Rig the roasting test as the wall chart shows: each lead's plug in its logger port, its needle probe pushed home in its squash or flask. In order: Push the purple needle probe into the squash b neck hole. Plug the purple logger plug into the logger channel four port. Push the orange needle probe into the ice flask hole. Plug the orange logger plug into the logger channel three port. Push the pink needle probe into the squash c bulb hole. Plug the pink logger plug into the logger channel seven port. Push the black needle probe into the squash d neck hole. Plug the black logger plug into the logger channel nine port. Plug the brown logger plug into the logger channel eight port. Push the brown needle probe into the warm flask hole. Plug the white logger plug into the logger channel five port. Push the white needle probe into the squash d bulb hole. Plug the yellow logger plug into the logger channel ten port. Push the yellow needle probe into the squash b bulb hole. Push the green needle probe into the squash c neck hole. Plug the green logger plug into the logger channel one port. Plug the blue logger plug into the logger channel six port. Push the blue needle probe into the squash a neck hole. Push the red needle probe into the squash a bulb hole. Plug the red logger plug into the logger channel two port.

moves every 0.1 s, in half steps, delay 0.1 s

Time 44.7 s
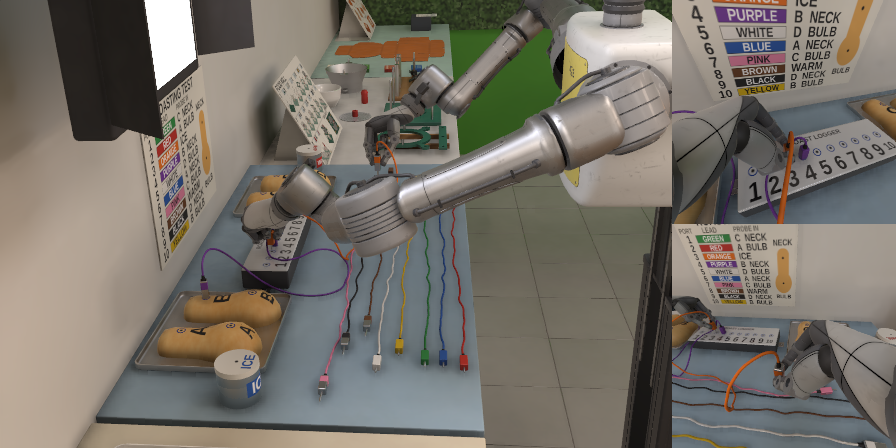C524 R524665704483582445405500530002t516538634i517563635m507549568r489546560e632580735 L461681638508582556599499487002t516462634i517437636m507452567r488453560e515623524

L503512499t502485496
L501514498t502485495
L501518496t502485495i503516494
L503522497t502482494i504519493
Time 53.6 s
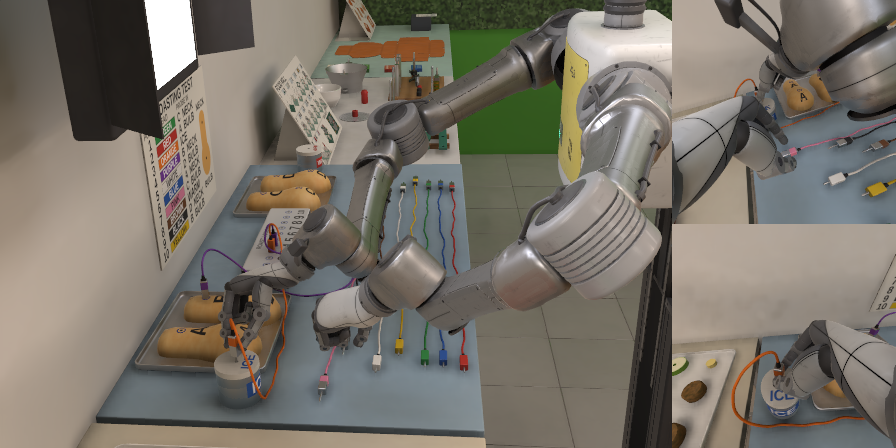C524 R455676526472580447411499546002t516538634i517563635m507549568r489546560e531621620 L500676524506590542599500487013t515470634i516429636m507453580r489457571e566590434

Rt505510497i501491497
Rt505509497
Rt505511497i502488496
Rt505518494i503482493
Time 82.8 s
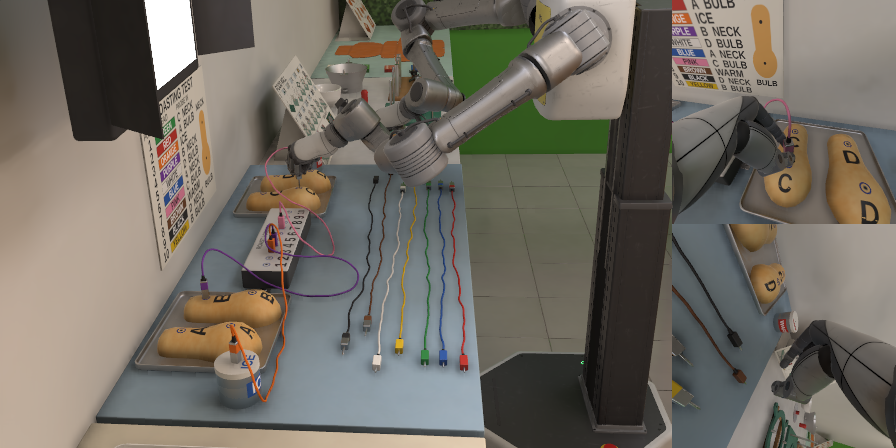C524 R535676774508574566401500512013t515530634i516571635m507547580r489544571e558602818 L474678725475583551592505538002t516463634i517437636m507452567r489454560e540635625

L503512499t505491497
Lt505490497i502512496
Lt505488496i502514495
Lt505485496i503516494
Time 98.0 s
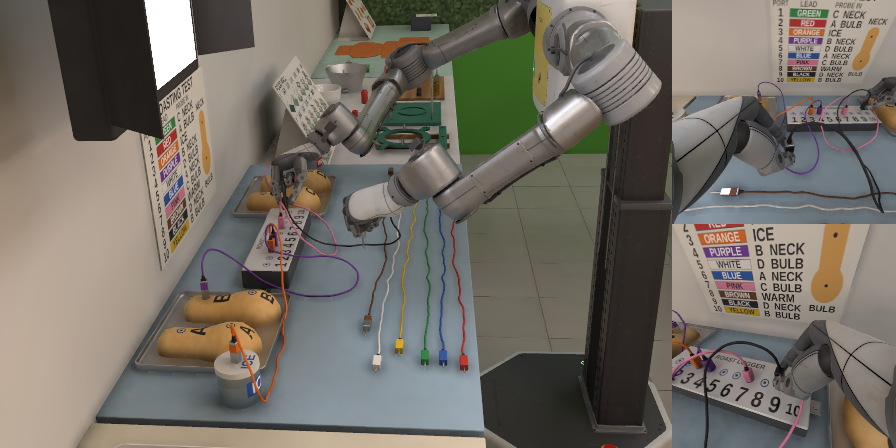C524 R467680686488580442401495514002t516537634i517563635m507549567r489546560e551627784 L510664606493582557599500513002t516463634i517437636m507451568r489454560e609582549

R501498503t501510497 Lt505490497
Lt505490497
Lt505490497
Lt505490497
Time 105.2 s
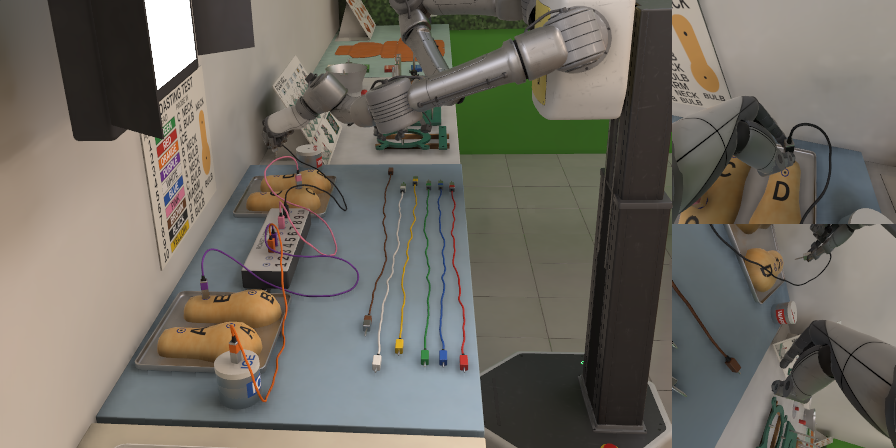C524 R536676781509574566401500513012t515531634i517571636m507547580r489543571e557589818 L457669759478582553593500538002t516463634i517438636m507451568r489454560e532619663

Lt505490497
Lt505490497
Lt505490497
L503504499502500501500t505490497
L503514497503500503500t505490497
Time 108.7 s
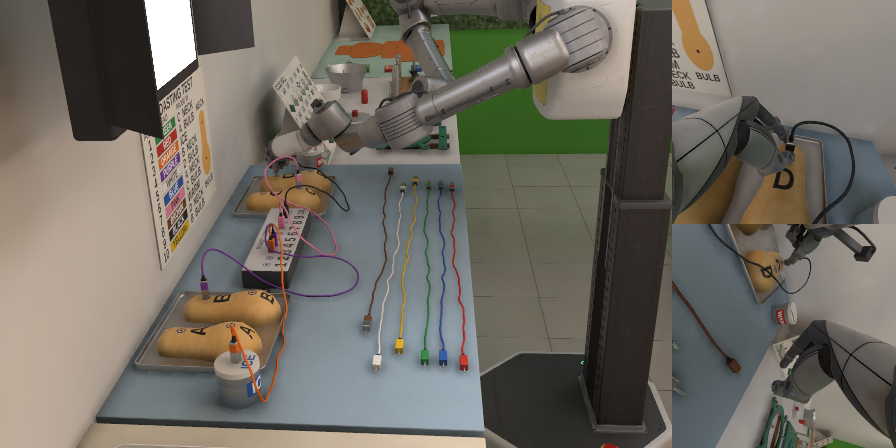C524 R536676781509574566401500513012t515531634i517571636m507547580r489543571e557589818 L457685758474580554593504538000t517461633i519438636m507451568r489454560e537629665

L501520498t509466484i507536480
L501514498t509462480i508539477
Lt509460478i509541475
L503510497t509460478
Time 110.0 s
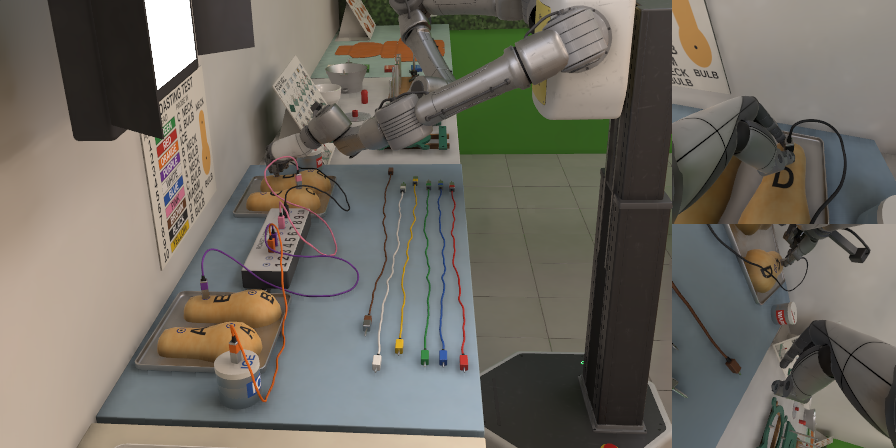C524 R536676781509574566401500513012t515531634i517571636m507547580r489543571e557589818 L457687758474580554593504538003t516463634i517436636m507451568r489454560e537629665

L503492497t500500499
L505480491t500501499i500499499
R501500496 L508464484t499505500i499495499m500500502r500501502
L514444475t499507501i499492499r500501505
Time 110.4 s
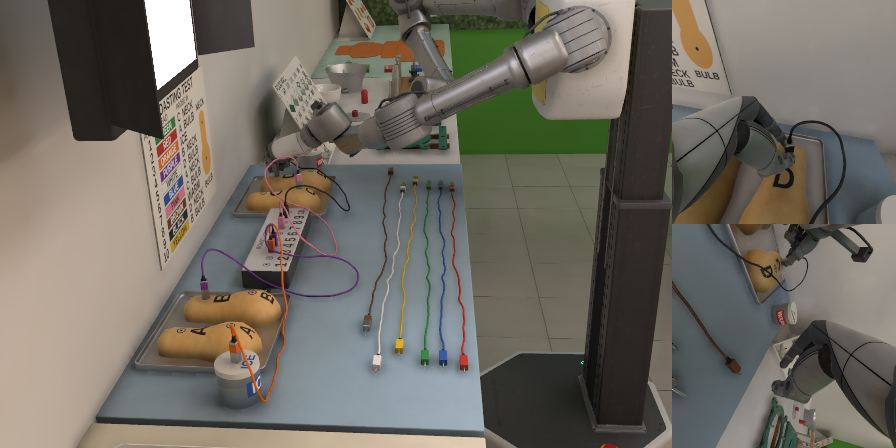C524 R536676781509574566401500513012t515531634i517571636m507547580r489543571e557589818 L457684757474580554592504538005t516464633i517434636m507451568r489454560e536628662

L518430468t499505501i499494500m500501507r500502508e476466450
R503500499502500501500 L531432456494502498500t500502501i500498500m500501504r500502507
L548442445486504497500i500501500m500501507r500501505
R501502496 L564460436480506497500i500502500m500500506r500501503
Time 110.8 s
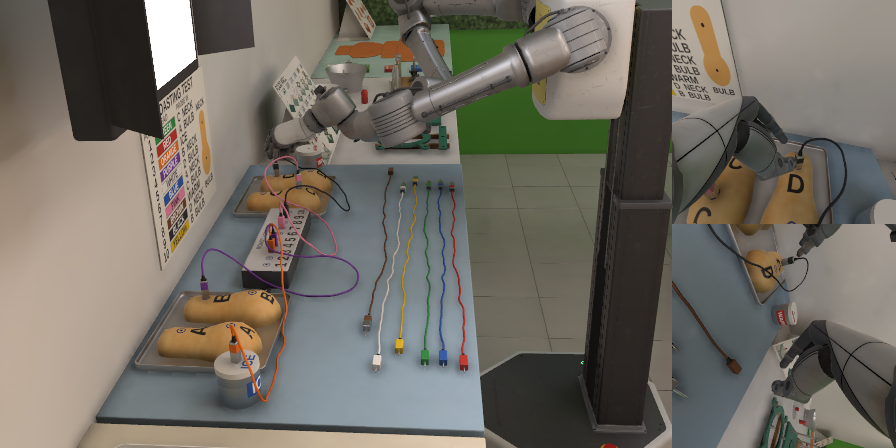C524 R536676781509574567401500513012t515531634i517571636m507547580r489543571e556590818 L461673751474581553593505538014t515470634i516427635m507453573r489456568e532623653

R501502496503500499500 L575472430476506495500m499500506r500500502e488468434
R501502496 L579480425472506494500m499500502e491466437
R501502496502500501500 L579482425472506494500m500500501e494466442
R501504496502500501500 L581482426472508494500e496466447
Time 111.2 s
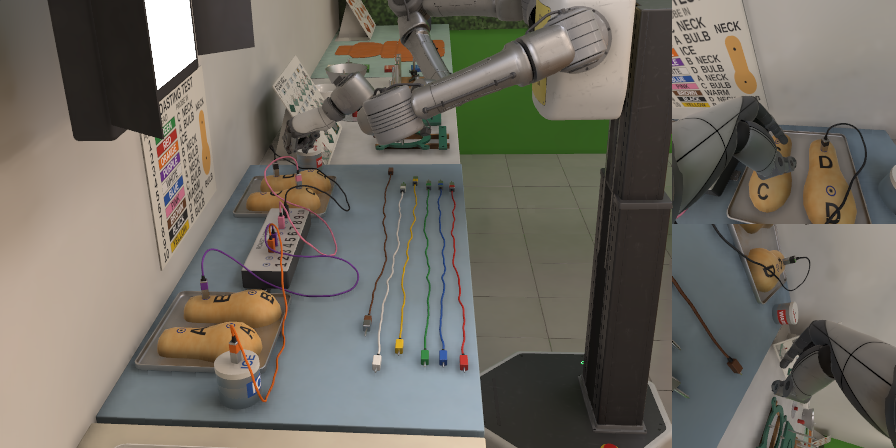C524 R536677780509573568401500513012t515531634i517571636m507547580r489543571e556591817 L478666734478590538594509532012t515470634i516429635m507453579r489456571e530615635

R503506497504500500500 L581480426470508493500e497466450
R503506497 L581480426470508493500e500470455
R501506496504498500500 L579482425470506493500e500470460
R501506496 L576484422470506493500e501468462
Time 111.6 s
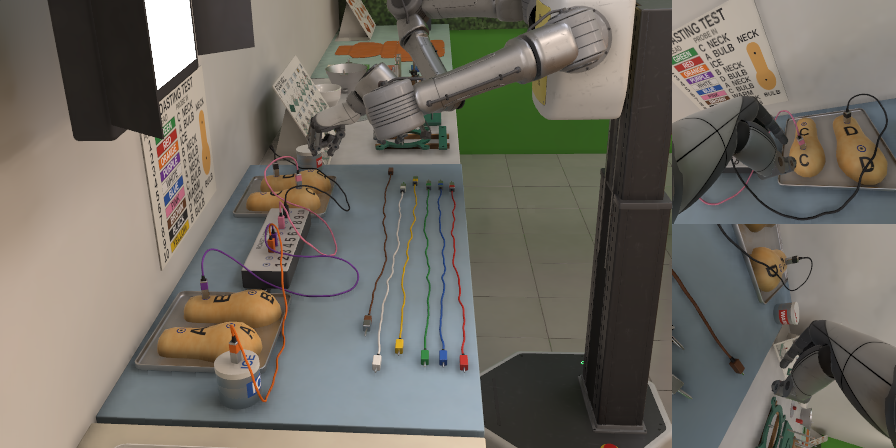C524 R536678780510572569401500513012t515531634i517571636m507547580r489543571e555592815 L492663720482595523596512526012t515470634i516429635m507453580r489456571e530611626

R501508496504500500500 L571488418470506493500e503468456
R501508496504500500500 L560492409470508493500e508468450
R502508494504500500500 L545496402469508493500e512468445
R501508496504500500500 L530502396469506493500e515466442
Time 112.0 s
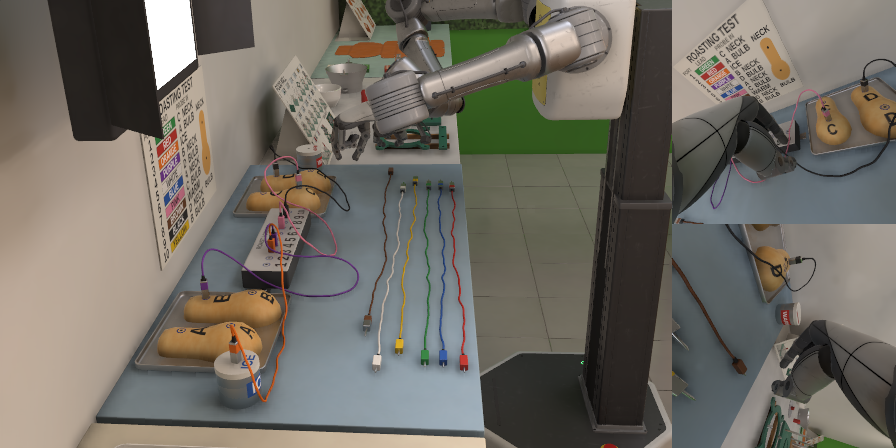C524 R536680780509570571401500513012t515531634i517571636m507547580r489543571e554594813 L506660702485599505597514519012t515470634i516429635m507453580r489456571e531604616

R501510496506500500500 L518506394470506495500
R501510496506500500500 L508510392470506495500
R501510496504500500500 L504510393472506494500e531472435
R501510496504500500500 L502512392472506494500e533466435
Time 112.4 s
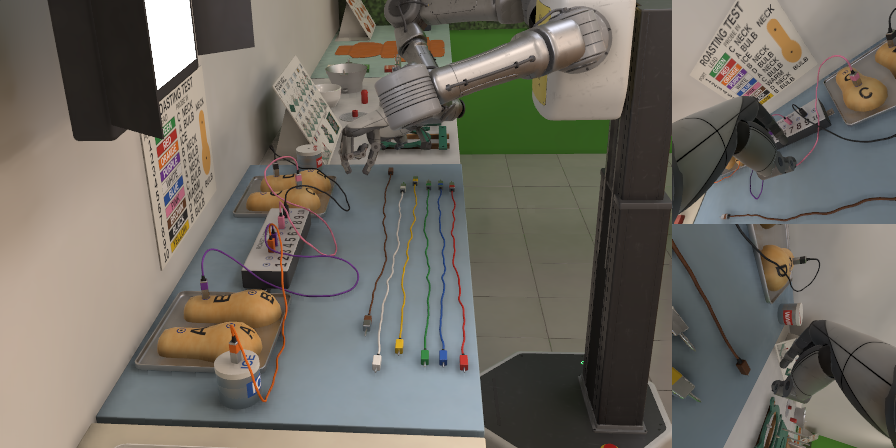C524 R536682779510567574401500513012t515531634i517571636m507547580r489543571e552596810 L510661679488598485598514511012t515470634i516429635m507453580r489456571e535598603

R501510496506498500500 L502512392472506496500e534466438
R501510496 L502512392472506496500
R501508496504500500500 L503510394472506496500
R501508496504500500500 L503510394474506497500e544476444
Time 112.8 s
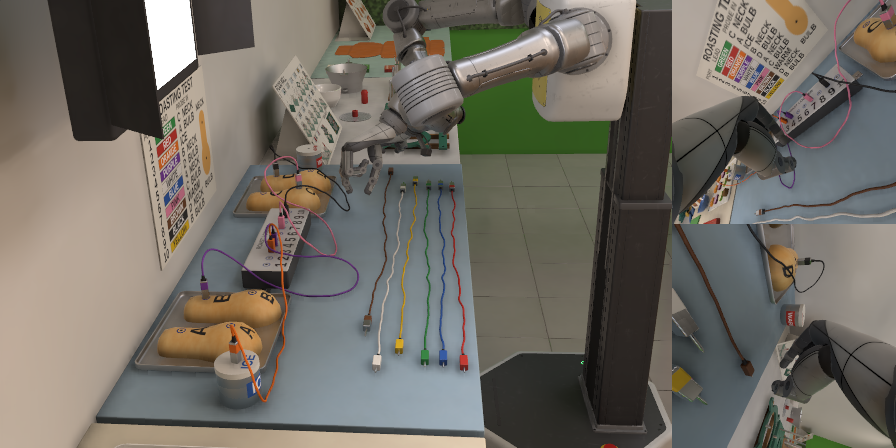C524 R536685778509564576401500512012t515531634i517571636m507547580r489543571e551599808 L510664655490594466599512504012t515470634i516429635m507453580r489456571e543592589

R503508499504500500500 L503512394474506497500e542474451
R503508499504500500500 L504512393474506497500e541476453
R503508499 L503512394474506495500
R501504498502500501500 L503512394474506495500
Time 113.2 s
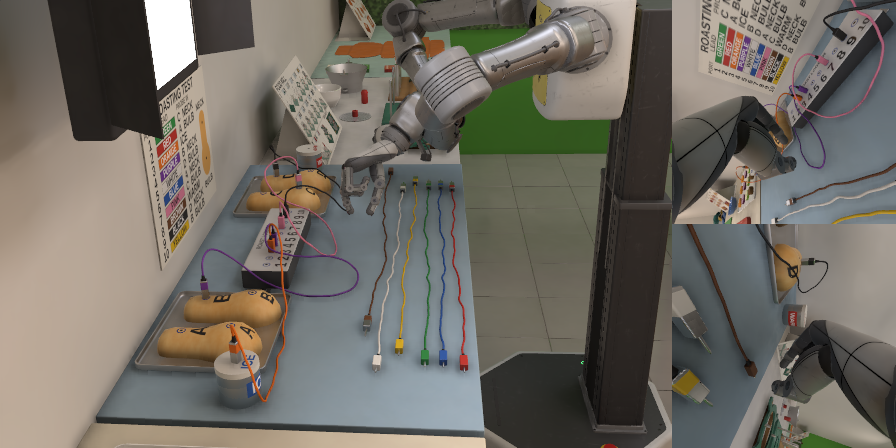C524 R536686778510561578401500512012t515531634i517571636m507547580r489543571e550601805 L510667632490585449599510497012t515470634i516429635m507453580r489456571e552587577

R500504500504500501500 L504512393472506496500
R502506501 L504514393474506497500e544486467
R502506501503500499500 L504520397475506497500e538488473
R502504501 L503524407477506498500e529494481
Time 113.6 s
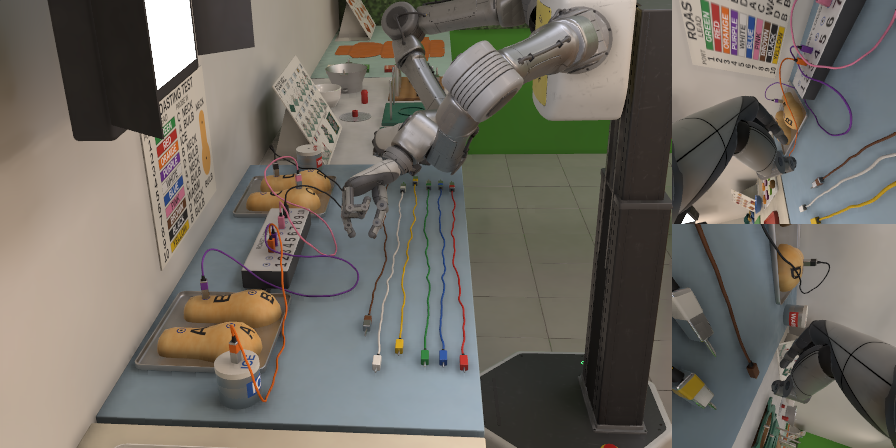C524 R535688777510559580401499512012t515531634i517571636m507547580r489543571e550603804 L510669608490574434599505491012t515470634i516429635m507453580r489456571e563584568

R503502499 L503530418482504497500
R502504501502500501500 L502540430485504499500
R502502501 L503546439490502498500
L503550446492502499500
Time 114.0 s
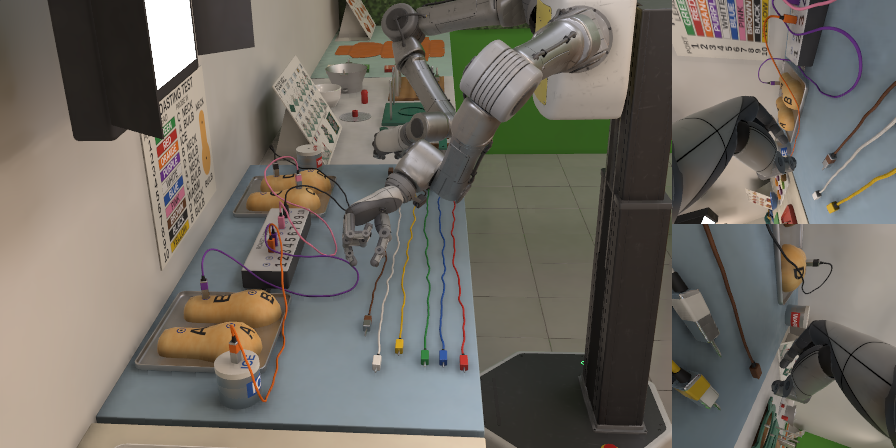C524 R535689777510558581401500513012t515531634i517571636m507547580r489543571e550604803 L510677588489564424599501487012t515470634i516429635m507453580r489456571e569585564

R502500501 L503552452494502500500
L503544463
L503532474497502501500e494516504
R503500503 L503514486
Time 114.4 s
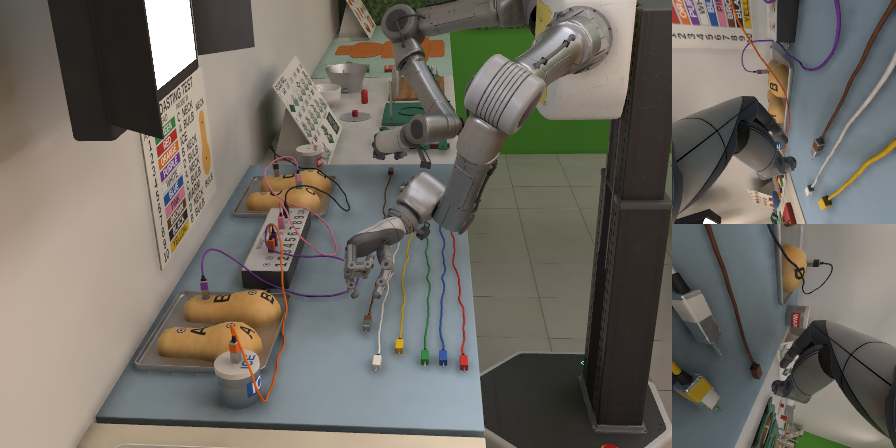C524 R535689777510558581401500513012t515531634i517571636m507547580r489543571e550604802 L510687579489561422599500486012t515470634i516429635m507453580r489456571e570589563

hold
hold
L503498503
hold
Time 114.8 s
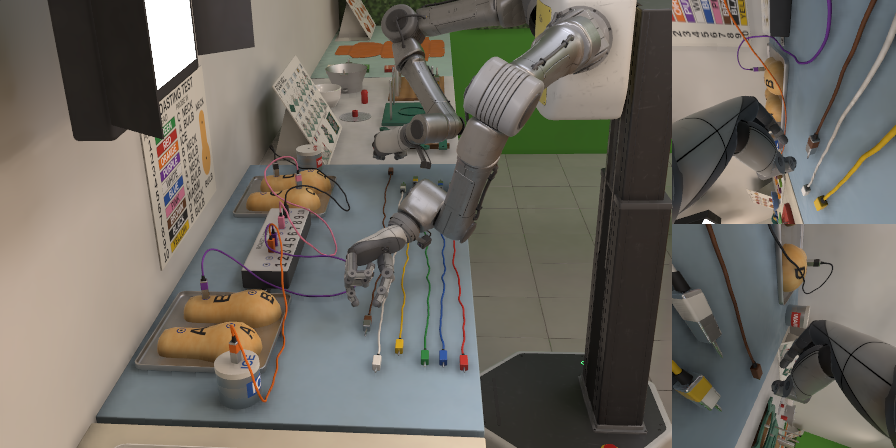C524 R535689777510558581401500513012t515531634i517571636m507547580r489543571e550604803 L510689577488561421599500485012t515470634i516429635m507453580r489456571e569589564

hold
L501498503
R503500503 L502498507
R502500505
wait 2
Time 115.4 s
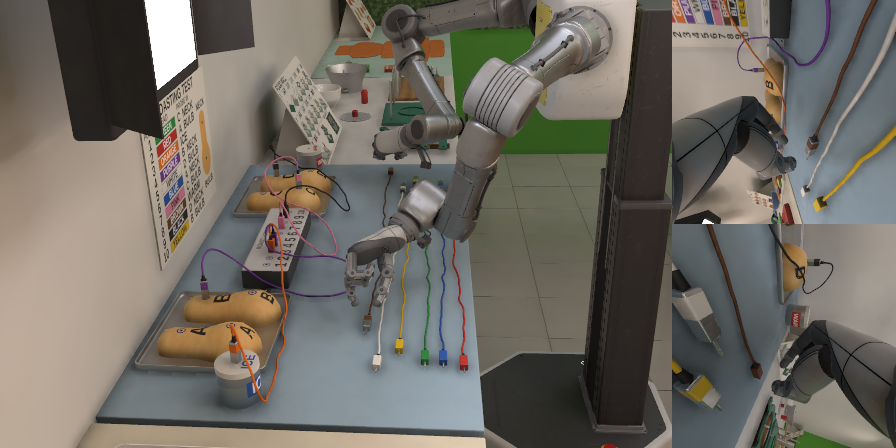C524 R535689777510558581401500513012t515531634i517571636m507547580r489543571e550604803 L510689578488561421599500485012t515470634i516429635m507453580r489456571e569590564

hold
R502510501503500499500 L503508499498498499500
R502522501 L501522498494496500500
R502534501 L499534497
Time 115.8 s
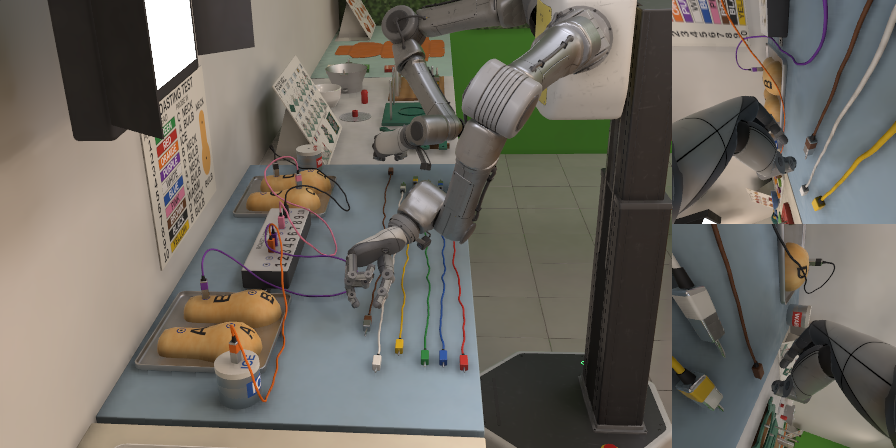C524 R536691777511557582401500513012t515531634i517571636m507547580r489543571e550606802 L510691577489559420599500487012t515470634i516429635m507453580r489456571e568592565

R501540503502500501500e499526485 L498538499496498500500
R501536503e498524482 L502534501
R502528501e500520487 L504526501
R502516501500500500500 L504512501
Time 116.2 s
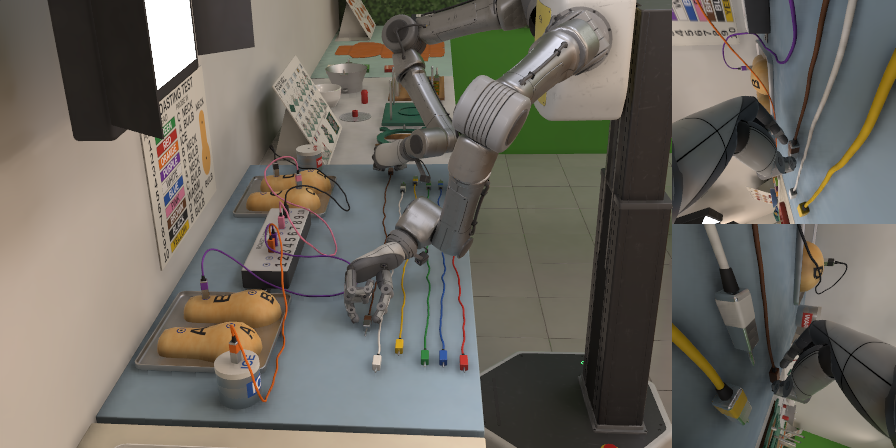C524 R535699777511556582401500513012t515531634i517571636m507547580r489543571e550611799 L510699577490558419599500488012t515470634i516429635m507453580r489456571e565598567

L503504503
hold
hold
Rt501502500i500498500 Lt500498500i500502500
Rt501505500i500494500 Lt501495500i500505500
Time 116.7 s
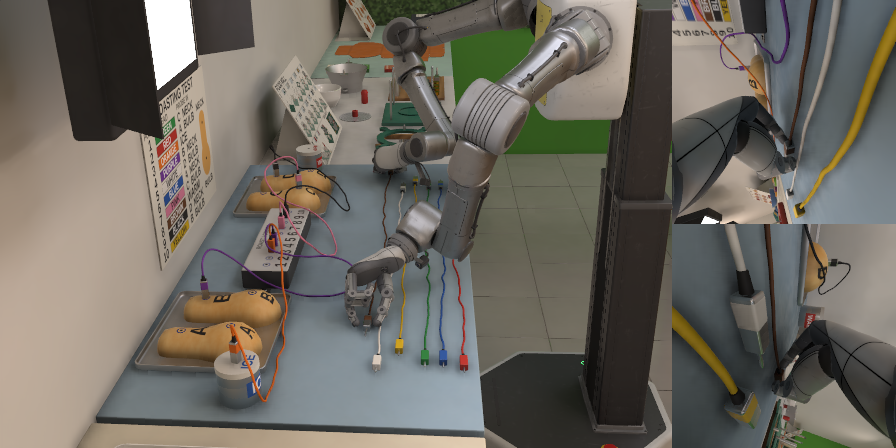C524 R535700778511556582401500513012t515531634i517571636m507547580r489543571e550612799 L510699577490558419599499487012t515470634i516429635m507453580r489456571e565599567

Rt501505500 Lt501494500i500505500
Rt501505500i501493500 Lt501494500i500505500
Rt501504500i501494500 Lt501495500i501506500
Rt501504500i501493500 Lt501495500i501506500
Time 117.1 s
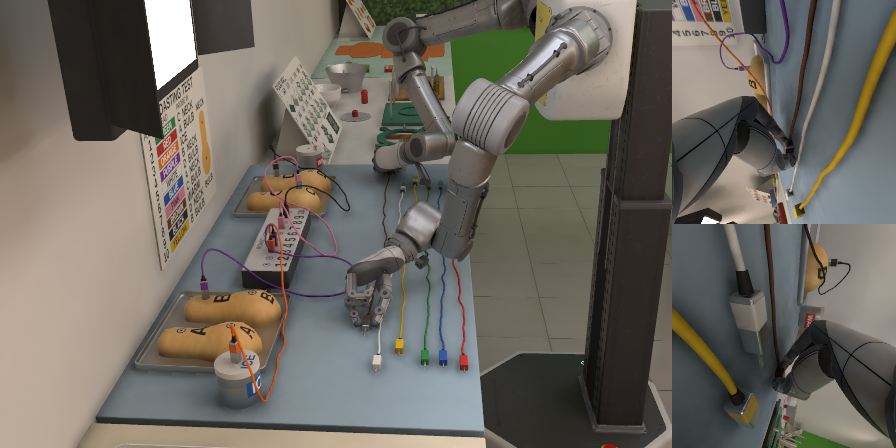C524 R535700778511556582401500513003t516537634i517565636m507547580r489543571e550612799 L510700577490558419599500487004t516464635i517434636m507453580r489456571e565599568

Rt500504499i501493498 Lt500499499i500504499
R504500501t501513495i502485494m500500498r500500498 Lt501491497i502510496m500500499r500500499
Rt502520492i504479491m500500496r500500497 Lt502483494i503517493m500500496r500500497
Rt501513495i502487495r500500497 Lt501486496i502513496r500500497
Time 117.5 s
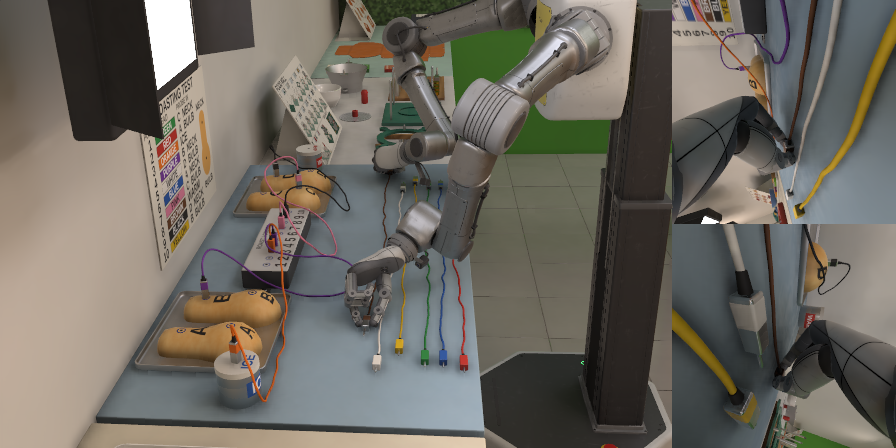C524 R535700778511556582401500513002t516537634i517563636m507547579r489543570e550612799 L510700577490558419599500487002t516463634i517437636m507453580r489456571e565599568

R502496501t501510497i502490496m500500497r500500497 L504496501t501489497i502510497m500500497r500500497
R500486494t501512496i502487495m500500497r500500497 L502488505t501490497m500500497r500500497
R499470487t501510497i502490497m500500497r500500497 L502474511t501490497m500500497r500500497
R498452478498500499500t501510497m500500497r500501497e488470491 L503456520t501490497m500500497r500500497e496474499
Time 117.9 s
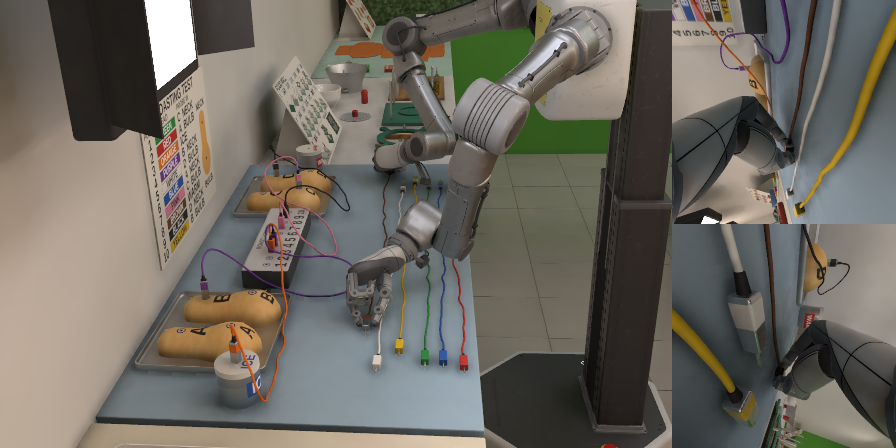C524 R535699777511556582401500513001t516537634i517563635m507547575r489544566e550611799 L510699577490558419599500487001t516462634i517437636m507453575r489456567e565598567

R493438467494500500500t501510497m500500497r500501497e479448482 L505446526504500501500t501490497m500500497r500499497e501466496
R480436450485498501500t501511497i501488496m500500497r500501497e471422468 L504446525515498499500t501489496i501512496m500500497r500499497
R469442435475496499500t501513496i502486495m500500497e477420476 L502454522526498499500t502486496i502514495m500500497
R461446428467494496500t501511497i502488496m500501497r500501498e489436494 L501464515530498499500t502484495i503516494m500500497r500499498
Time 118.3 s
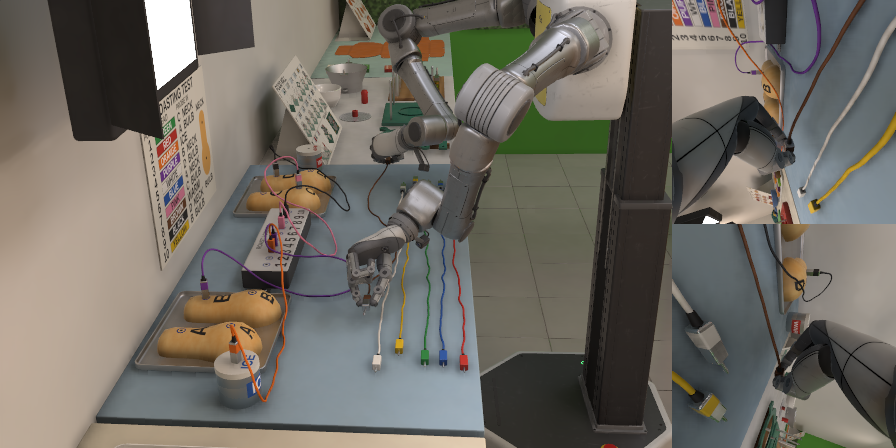C524 R532686768509562578401501511001t516537634i517563636m507547570r489545562e545597794 L511688582491564423599500488001t516462634i517437636m507453571r489455562e569588564

R459450427463494497500t501514496i502486495e498448510 L501470513532496499500t501487496i502514495m500499498
R458450429462494499500t501516495i502484494r500502499e501452513 L500472513532496499500t501489497i501512496m500499498r500499499
R458450429462494499500t502518494i503482493 L500474511532498499500t501487496i501514495r500499499
R457450426462494499500t502520493i504480492 L501476509532498499500t501489496i502511496
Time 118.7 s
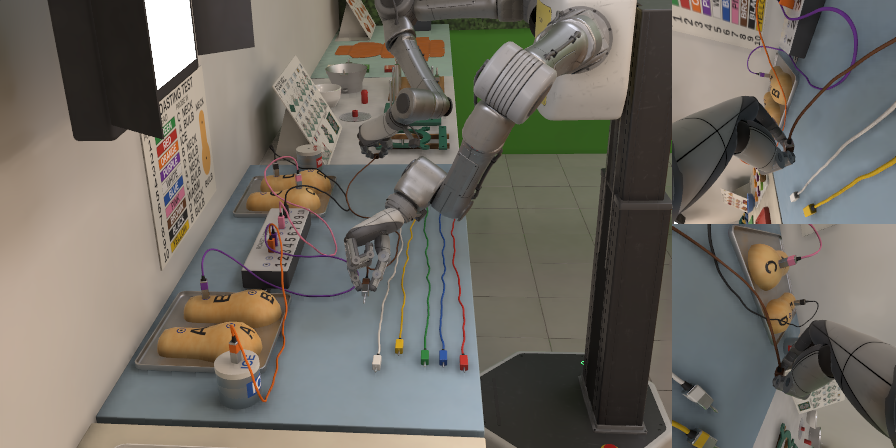C524 R524678753508578562400505507001t516538634i517563636m507548568r489546560e545589796 L511684585493578438599501490001t516462634i517437636m507452568r489454561e574582561

R455450426462494499500t502522491i504478490 L501476509532498499500t501489496
R456452428462492499500t502522491e506492517 L501478509532496499500t501486495i502513495
R456452428460492498500t502521492 L500478506532496499500t501489496i502511496
R456452430460494498500t502521492i504478491 L500478506532498499500t501489497
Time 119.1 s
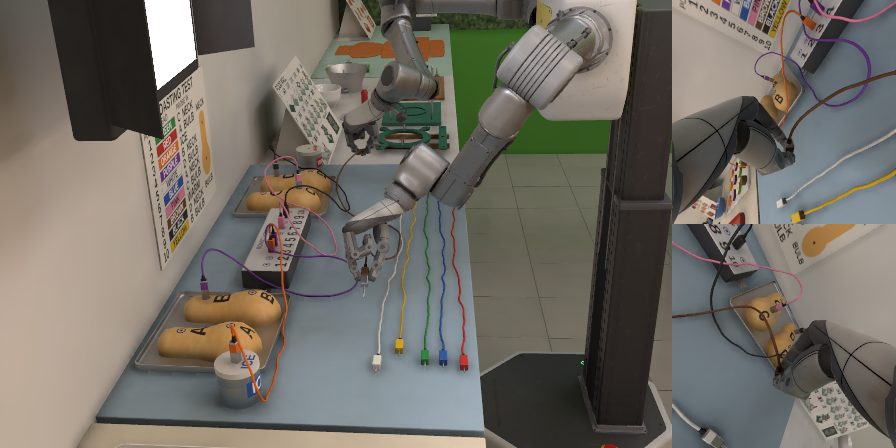C524 R513667734507593537400508499001t517538634i517562635m507548568r489547560e546583799 L510680588495591460600502493002t517462634i517437635m507452567r489454560e584574557

R456454430461494501500t502521492 L502480507534498500500t501489497
R456456430461494501500t502521492 L501480509534498500500t502486496i502514495
R454460429460494498500t502521492e498506499 L501478509532498499500t502484495i502516495
R449466432460492498500t502521492 L502478507532496499500t502482494i503518494
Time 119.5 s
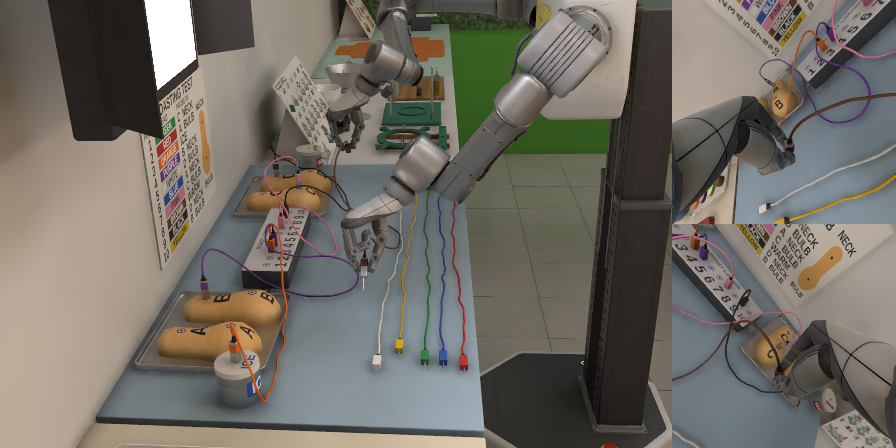C524 R504659720507599515401508494001t517538634i517562635m507548568r489547560e546583799 L510677590496598480600503495002t516462634i517437635m507452567r489454560e590571555

R443472434461492501500t502521492 L500480506532496499500t502485495i503516494
R440480439461494501500t502521492 L499482508532498499500t502482494i503518493
R434488441460496498500t503521492 L499482508532498501500t501489497i501511496
R428494441460494500500t503521492e494542476 L501480509533496502500t502487496i502513495
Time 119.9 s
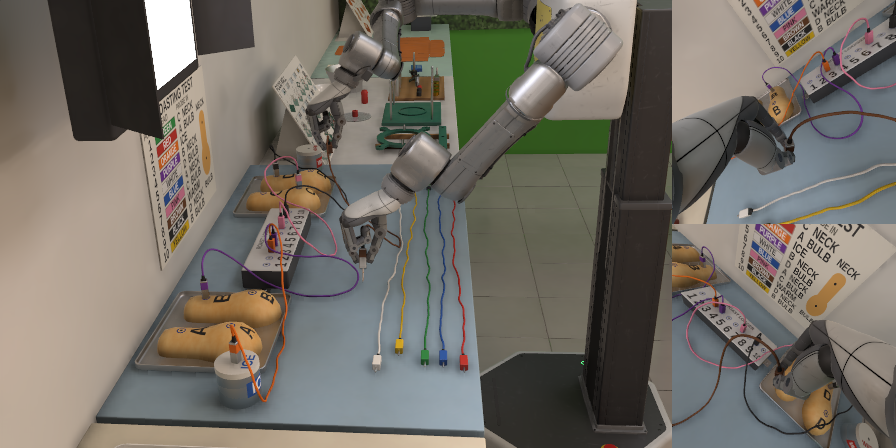C524 R492653704509599488401507486001t517538634i517562636m507548568r489547560e545587797 L510673593497600503600503498001t517462634i518437636m507452567r489454560e595568554

R427502445461494501500t503521492 L502482507532496499500t502484494i503515494
R433502450466496500500t503521492 L502484507529498498500t502482493i503518493
R443504459470496500500t503521492 L502486507526500499500t503480493i503520492
R449506464474498501500t503521492 L502488505523498500500t502483494i502518493
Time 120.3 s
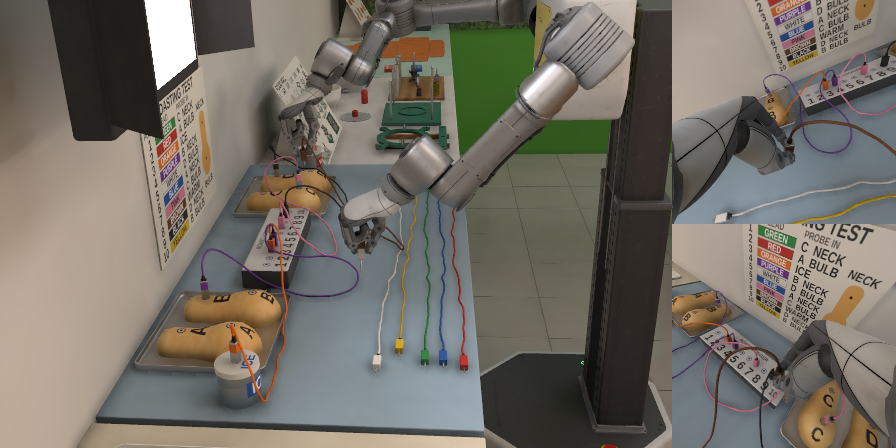C524 R478652691512593464402505481001t517538634i517562636m507548568r489547560e543594791 L509670595498597525600502501001t517461634i518437636m507452567r489454560e599568553

R454516468476498502500t503521492 L502490505522498499500t503481493i503520492
R458526469478498501500t503521492 L502488507522498499500t502483494i502518493
R463538473480498501500t503521492 L502486507523498500500t502485495i503516494
R477558483487500501500t503521492e500544460 L502486505525498501500t502491497i502510497
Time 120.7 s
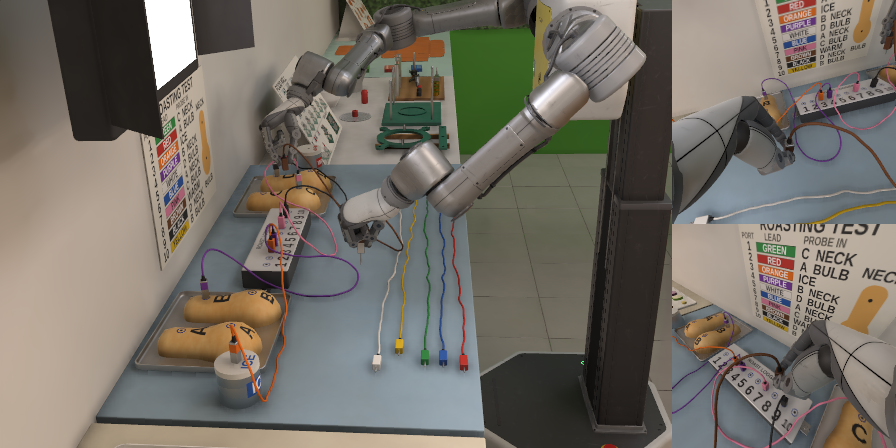C524 R467655682514585449403502477001t517538634i517562636m507548568r489547560e542601783 L509667597498592540600501502001t517461634i517437635m507452567r489454560e604573551

R489574494t503521492 L502486505525498501500t502489497i502511496
R497566501t503521492 L502488505520498499500t502487496i502514495
R501546503t503521492 L502490505513498500500t502489497i502511496
R501522503t502518494i503481493 Lt502490497i501510497
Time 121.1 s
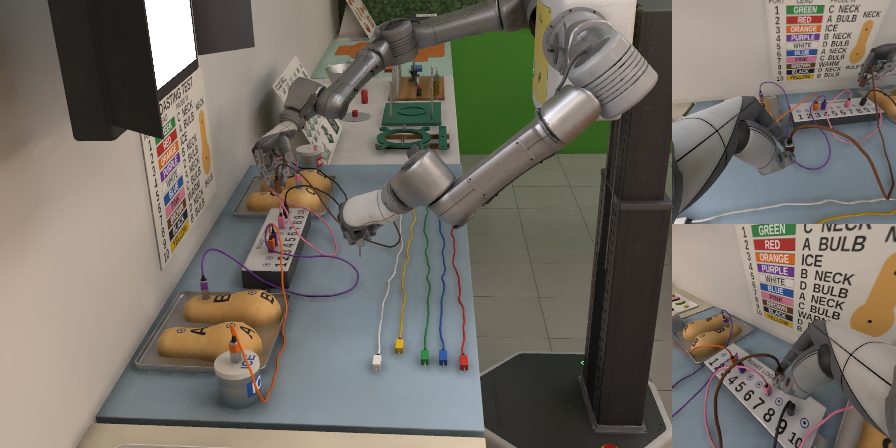C524 R464667679514582444403500476001t517538634i517562636m507548568r489547560e543609777 L509665598498584555600500504002t516462634i517437635m507452567r489454560e608579549

Rt502511497i502488496 L506496502502500501500
Rt501509498i501490497
Rt501509497
R503498503t502510497 L504498501
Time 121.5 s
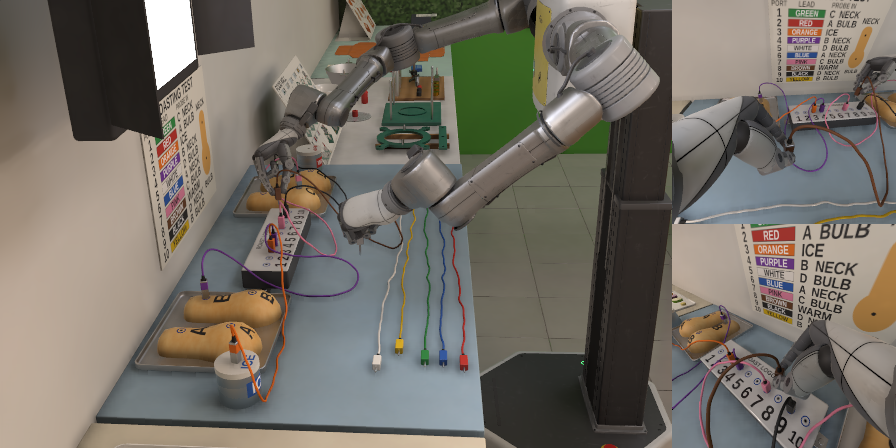C524 R463670679513582444403500477002t516537634i517563636m507548568r489547560e543612776 L509664598498582557600500504002t516462634i517437636m507452567r489454560e608580549

hold
R505498504 L506498502
hold
hold
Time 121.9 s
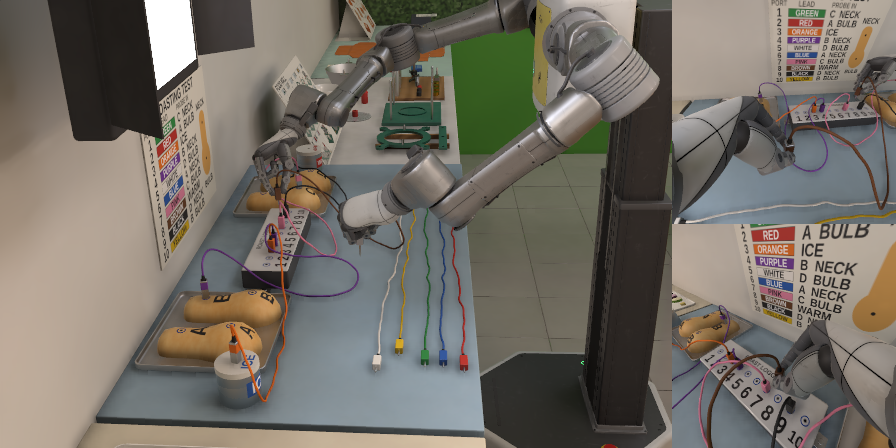C524 R463671679513582444403500477002t516538634i517563636m507548568r489547560e543612776 L509664598498582557600500504002t516462634i517437636m507452567r489454560e608580549

hold
hold
R504508501497500501500
R506522502497500503500
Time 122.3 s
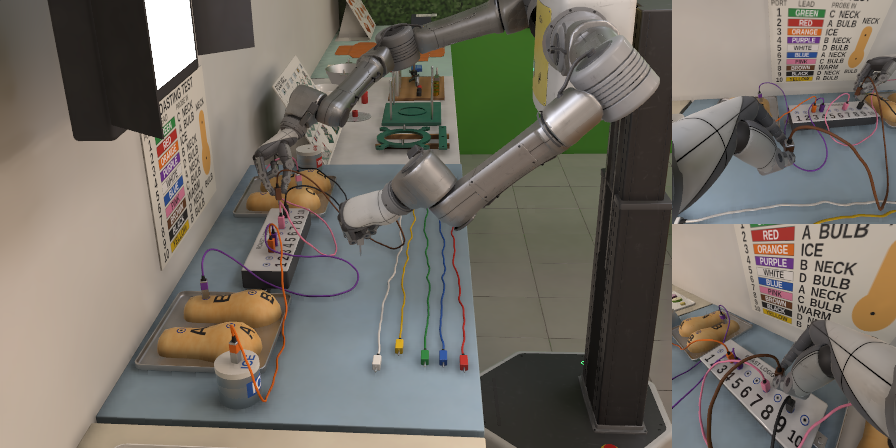C524 R463671679513582444403500477002t516538634i517563636m507548568r489547560e543612776 L509664598498582557600500504002t516462634i517437636m507452567r489454560e608580549

R508536501496500505500
R509542499498500506500
R513532499499500504500t501511497i502487496
R517520500t501510497i502488496
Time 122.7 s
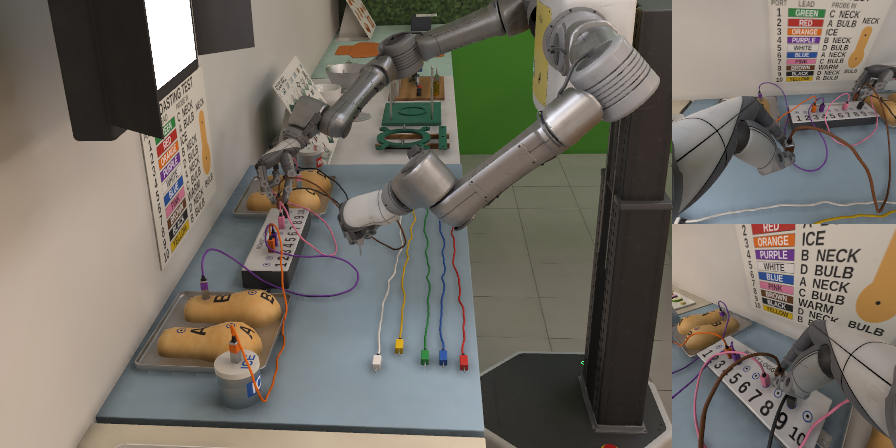C524 R464677679511581443403497477002t516538634i517563636m507548568r489547560e545618776 L509664599498582557600500504002t516462634i517437636m507452567r489454560e608580549

R513508500497500501500t501510497
Rt501511497
R504498501
hold
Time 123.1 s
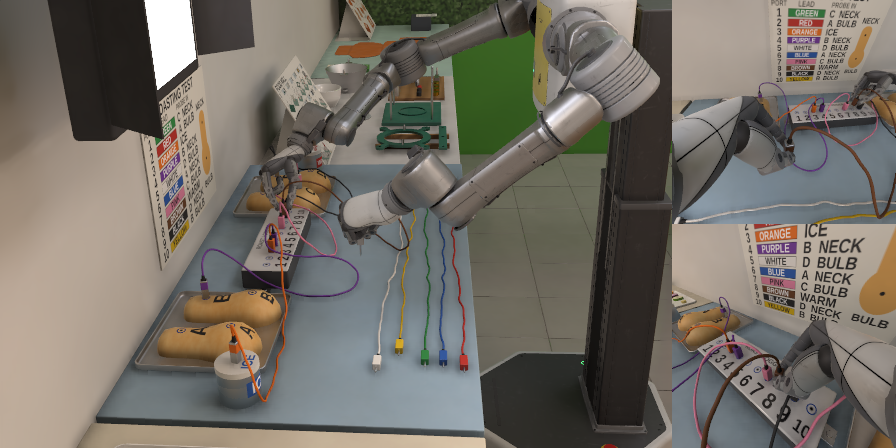C524 R466680679510581442403496477002t516537634i517562636m507548568r489547560e547622776 L509664598498582557600500504002t516462634i517437636m507452567r489454560e608580549

hold
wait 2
R504498500
hold
hold
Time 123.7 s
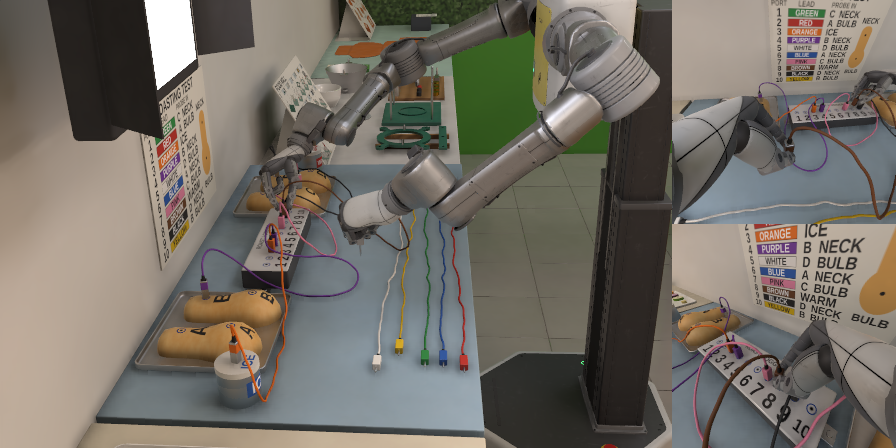C524 R466680679510581442403496477002t516537634i517562636m507548568r489547560e547622776 L509664598498582557600500504002t516462634i517437636m507452567r489454560e608580549

hold
R503498503503500499500t501514496i502485495
R501500503506500496500t501515495
R501502503506500496500t502515495i503484494
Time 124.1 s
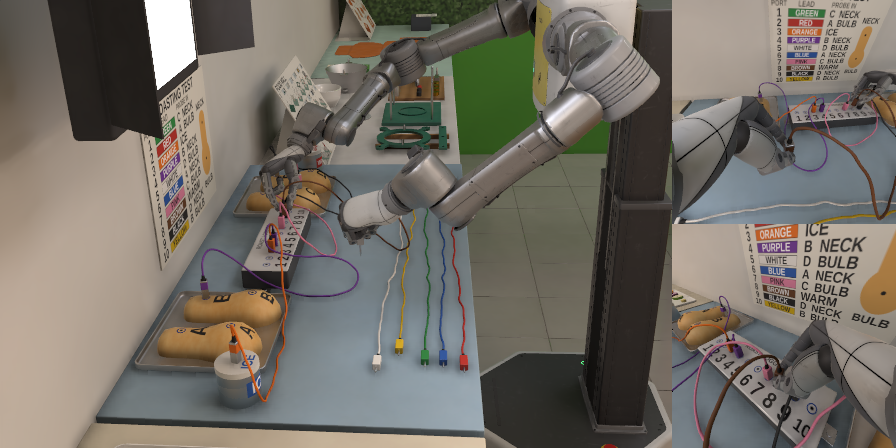C524 R466680679511582443403497477002t516538634i517562636m507548568r489547560e547622776 L509664598498582557600500504002t516462634i517437636m507452567r489454560e608580549

R501506503t502515495
R503512503503500499500t502515495
R503514503t501515495e497498484
R504516501t501515495e499500485
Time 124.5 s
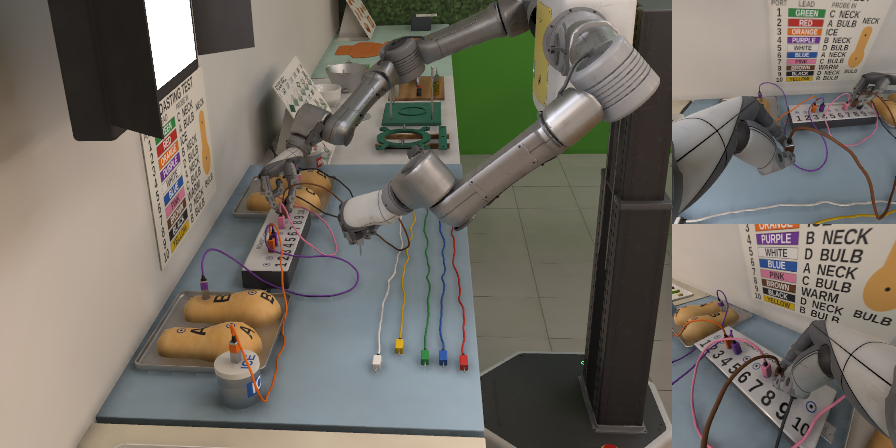C524 R466683679513583445403499476001t516537634i518562636m507548568r489547560e546620774 L509664598498582557600500504002t516462634i517437636m507452567r489454560e608580549

R504520501t502518494i503481493
R504520501t502521492i503478491
R504520501t502524491i503476490
R504520501t503527489i505473487
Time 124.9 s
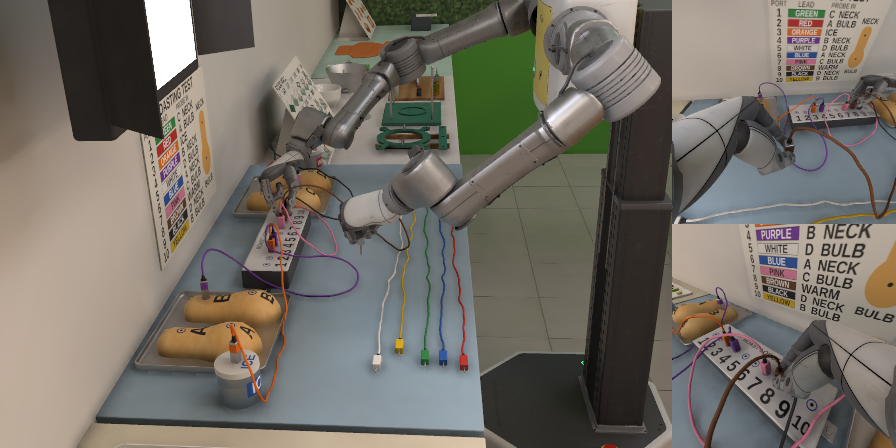C524 R466685679513583445403499476001t516538634i517562636m507548568r489547560e546620773 L509664598498582557600500504002t516462634i517437636m507452567r489454560e608580549

R504516501t503530488i505470486
R503504503t504531487i505469485
R503502503t503531487
R504502501t503531486i505468484
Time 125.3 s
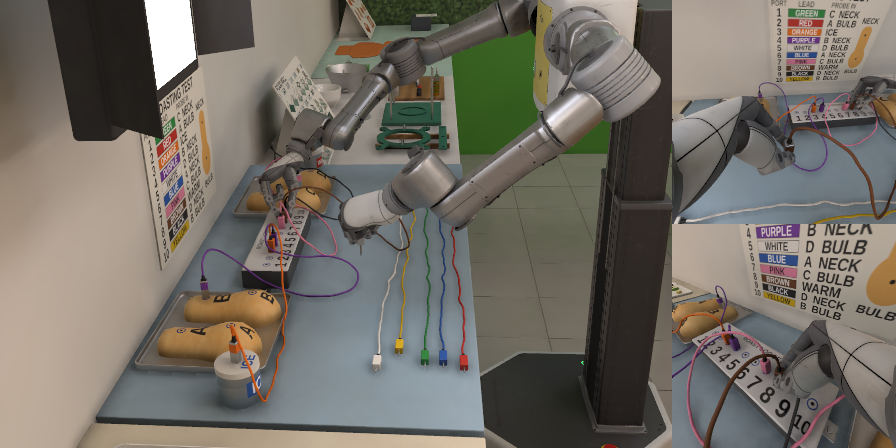C524 R466685679513583445403499476001t517538634i517562636m507548568r489547560e546621772 L509664598498582557600500504002t516462634i517437636m507452567r489454560e608580549

Rt503531486
Rt504531486
Rt504531486
Rt503530487i505469485
R503500503t502522492i503477490m500500502r500499503
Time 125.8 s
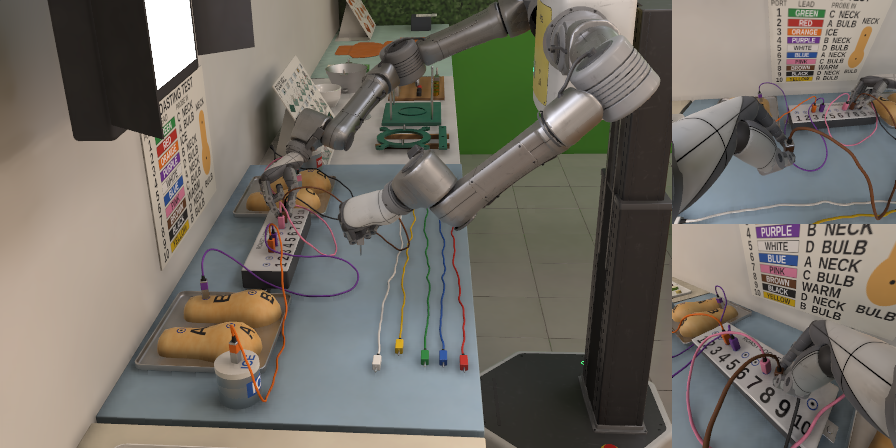C524 R466685679513583446403499476000t517538634i518562636m507548568r489547560e546621773 L509664598498582557600500504002t516462634i517437636m507452567r489454560e608580549

Rt500505498i500495497m500500505r500497507
R504498501t499494500i497507499m499500508r500498506
R504496501t499492500i496509499r500498507
R504494501t498492500i497508500m500501504r500499505
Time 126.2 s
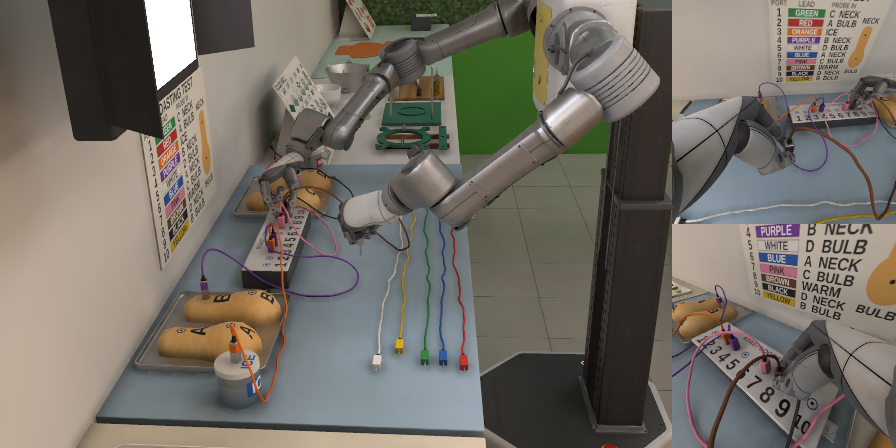C524 R466685679513583446403500476005t516536634i517566635m507548575r489544567e546621773 L509664598498582557600500504002t516462634i517437636m507452567r489454560e608580549

R503492503t499494500i499504500m500500502 L504496506
R504480508t499496500m500500502 L504496518
R501464515i500499500 L503494537500498500500
R499440525t500500501m500499501 L503492567
